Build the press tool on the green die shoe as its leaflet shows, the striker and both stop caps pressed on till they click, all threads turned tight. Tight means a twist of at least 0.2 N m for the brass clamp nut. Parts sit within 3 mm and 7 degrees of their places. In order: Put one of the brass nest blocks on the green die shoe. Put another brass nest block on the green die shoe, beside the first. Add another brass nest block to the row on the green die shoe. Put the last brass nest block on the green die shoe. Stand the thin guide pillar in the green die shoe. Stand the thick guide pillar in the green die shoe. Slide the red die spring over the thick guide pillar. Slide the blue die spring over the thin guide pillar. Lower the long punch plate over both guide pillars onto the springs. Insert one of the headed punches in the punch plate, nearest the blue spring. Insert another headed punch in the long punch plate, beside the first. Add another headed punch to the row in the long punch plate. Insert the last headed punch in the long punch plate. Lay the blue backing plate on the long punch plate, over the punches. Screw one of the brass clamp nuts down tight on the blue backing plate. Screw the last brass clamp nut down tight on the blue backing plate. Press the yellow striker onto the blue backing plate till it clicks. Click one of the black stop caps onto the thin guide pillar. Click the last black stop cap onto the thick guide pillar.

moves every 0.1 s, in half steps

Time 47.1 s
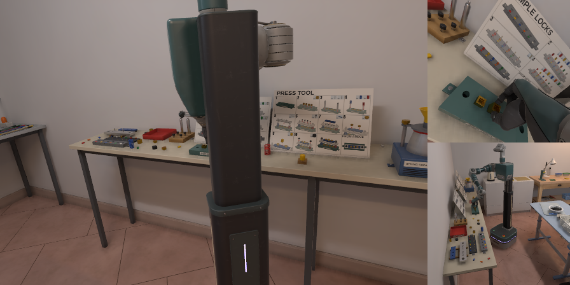C518 R492597554503600500545498589006t515531624i516559626m507545563r490543556l478541551e545500523

R498508497e513522497
R500510497e510526497
R499510498e503518498
R499508498e502510499
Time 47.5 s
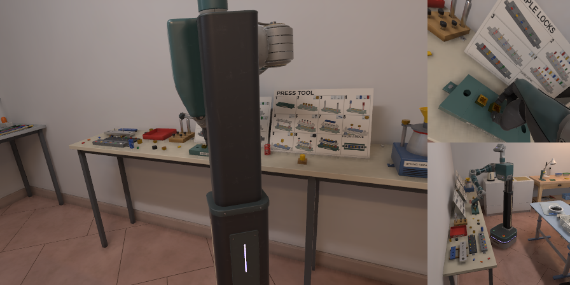C518 R492599554503600500545499589006t515531624i516559626m507545563r490543556l478541551e546504523

R499504498e497506500
R499504498e502506499
hold
R499498498
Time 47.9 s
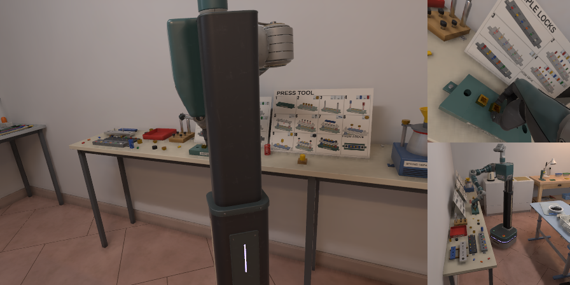C518 R491600554503600500545498589006t515531624i516559626m507545563r490543556l478541551e546505523

hold
Rt502511497
hold
hold
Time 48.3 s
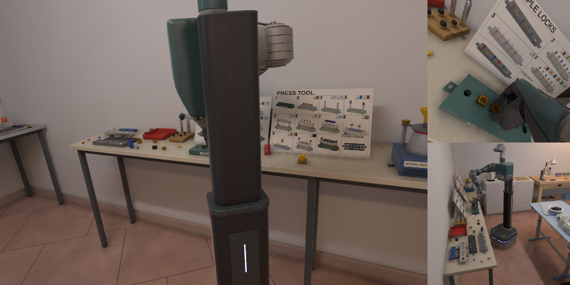C518 R491600554503600500545498589006t516531624i516559626m507545563r490543556l478541551e546505523

hold
Rt502509497i501490496
Rt500503499i500496499
Rt500499500i500501500
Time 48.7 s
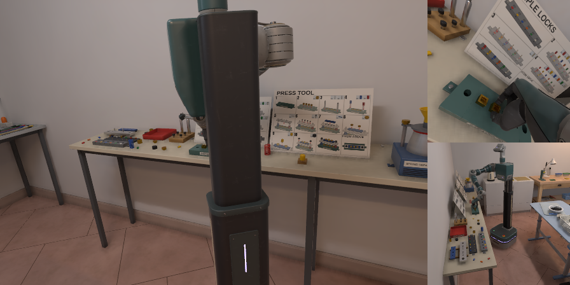C518 R491600554503600500545498589007t516530624i516559626m507545563r490543556l478541551e546505523

Rt500499500i500501500
Rt500498500i500502500
Rt500498500i500502500
Rt500495500i500506500m500500501r500499501l500500501
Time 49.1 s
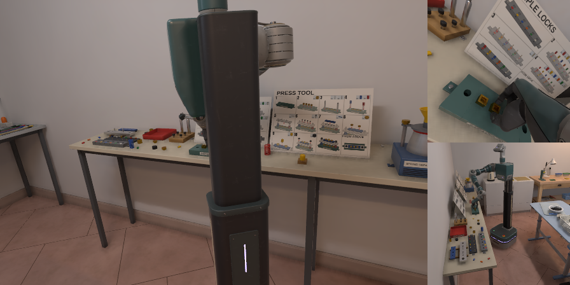C518 R491600554503600500545498589010t516528624i516561626m507545563r490543556l478541551e546505523

Rt500490500i500512499m500498504r500498504l500499503
Ri499511499m500497506r500499504l501497504
Rt500496500m500498507r500499507l501498505
Ri499502500m499500506r500499505
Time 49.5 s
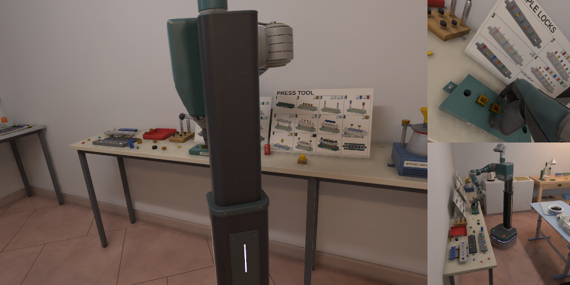C518 R491600554503600500545498589024t516519624i515573625m507543569r490541560l479539555e546505523

Rm499501505r500500503
Rr500500502l500500502
Rm500500502r500500502
R499496496
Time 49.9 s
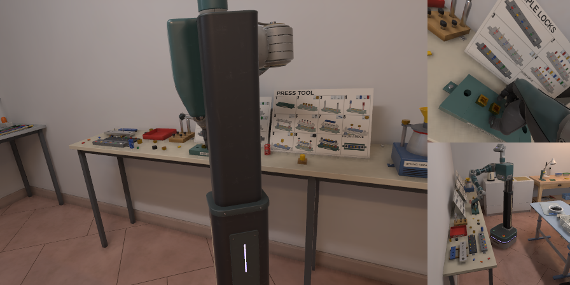C518 R491600554503600500545498589024t516520624i515574625m506543573r490541565l478539558e546505523

R499484496l501500502
R499466498500498500500r500500501
R499450498500478503500
R499440498500456503500
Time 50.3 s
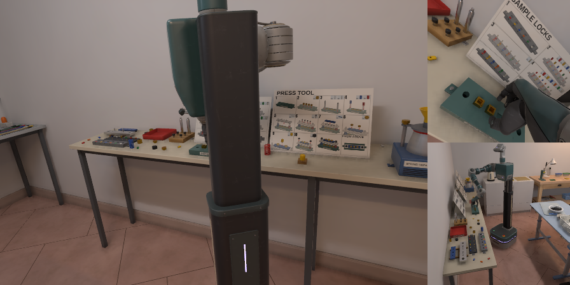C518 R491592554502600500536499593024t516520624i515574625m506543574r490541566l479539560e549501523

R500442497500444503500
R500450497500442503500
R500462497498448501500
R499468498498458501500
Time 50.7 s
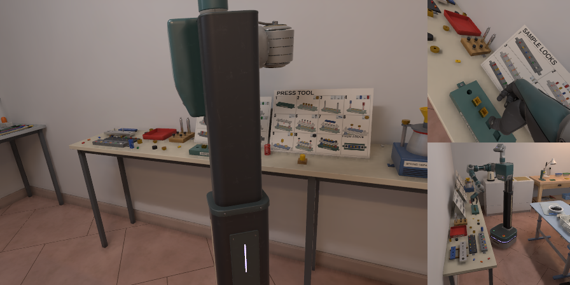C518 R492584554501600500503499600024t516520624i515574625m506543574r490541566l479539560e560490522

R499474498498470501500
R499480498500480503500
hold
hold
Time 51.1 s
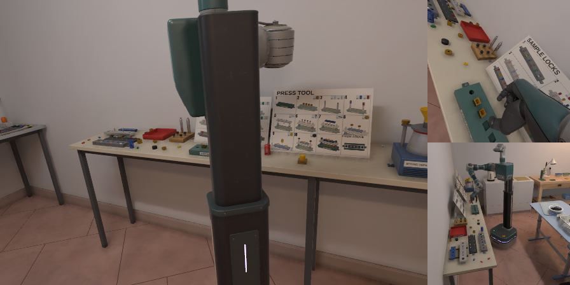C518 R492580554499600500487500599024t516520624i515574625m506543574r490541566l479539560e565487521

R499498498500500500500
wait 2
R498500497 B501501500
B503505499
B507511497
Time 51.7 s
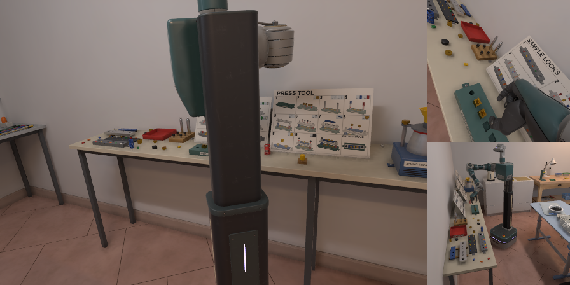C518 R491580554499600500488500599024t516520624i515574625m506543574r490541566l479539560e564487521

B512518494
B516525492
B520531491
B524537490
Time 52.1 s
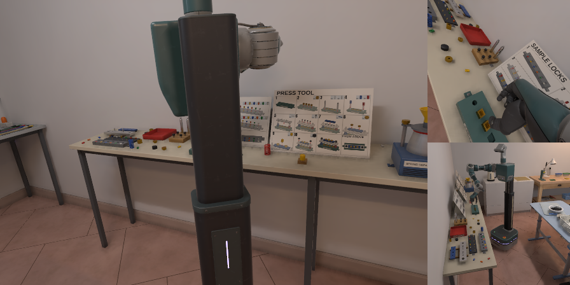C518 R482580559499600500490500599024t516520624i515574625m506543574r490541566l479539560e556487524

B528542488
B531547486
B533551485
B536555484
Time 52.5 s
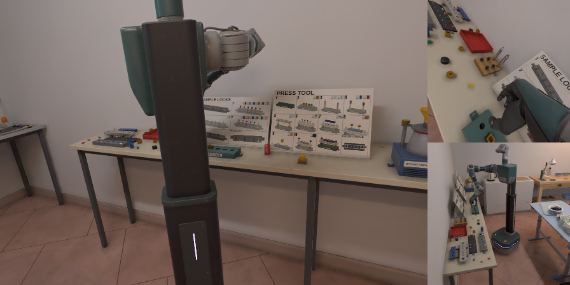C518 R467580569499600500494500600024t516520624i515574625m506543574r490541566l479539560e540487531

B538558483
B540561482
B541563482
B543564481
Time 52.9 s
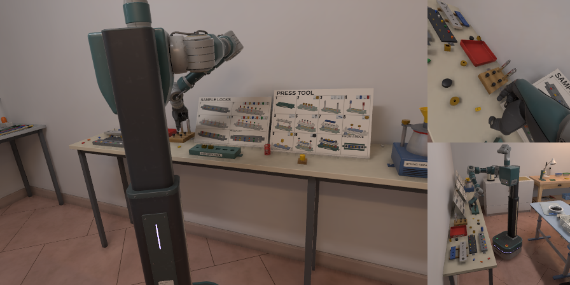C518 R447580583499600500499500600024t516520624i515574625m506543574r490541566l479539560e519487541

B543565481
B543565481
B542564481
B542562481
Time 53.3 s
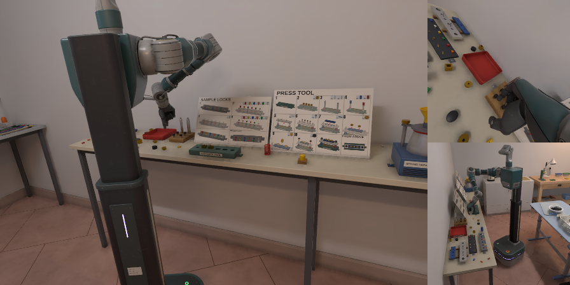C518 R428580599499600500504500600024t516520624i515574625m506543574r490541566l479539560e497487553

B541561482
B539558483
B536555484
B533551485
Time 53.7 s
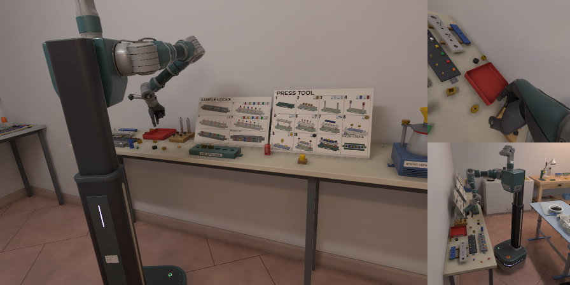C518 R413580612499600500508500600024t516520624i515574625m506543574r490541566l479539560e478487565

B530547487
B527541488
B523536489
B520530491
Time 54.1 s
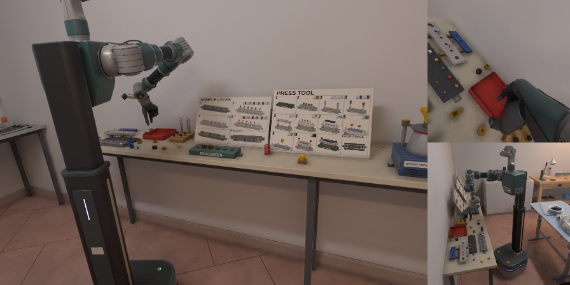C518 R400580625499600500512500599024t516520624i515574625m506543574r490541566l479539560e465487574

B516524493
B512518495
B507511496
B503505498
